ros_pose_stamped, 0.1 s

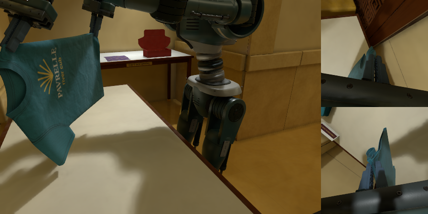R 479 -106 399, 29 -2 -96, -79 56 -25, 7. L 719 249 403, 53 39 -76, 78 -56 26, 4. Base. Camera 623 878 465, -37 -85 -37, -92 40 -1
right_pose: {position: {x: 0.4786, y: -0.1061, z: 0.3986}, orientation: {x: -0.462, y: 0.874, z: -0.079, w: 0.127}}
right_gripper: {position: 0.0073}
left_pose: {position: {x: 0.7192, y: 0.2495, z: 0.4031}, orientation: {x: -0.814, y: -0.465, z: -0.346, w: 0.039}}
left_gripper: {position: 0.0039}
base: {forward: 0.0000, left: 0.0000, turn_left: 0.000}

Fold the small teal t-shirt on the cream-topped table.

right_pose: {position: {x: 0.5164, y: -0.1207, z: 0.3984}, orientation: {x: -0.508, y: 0.845, z: -0.098, w: 0.140}}
right_gripper: {position: 0.0079}
left_pose: {position: {x: 0.7168, y: 0.2599, z: 0.4028}, orientation: {x: -0.785, y: -0.514, z: -0.345, w: 0.030}}
left_gripper: {position: 0.0000}
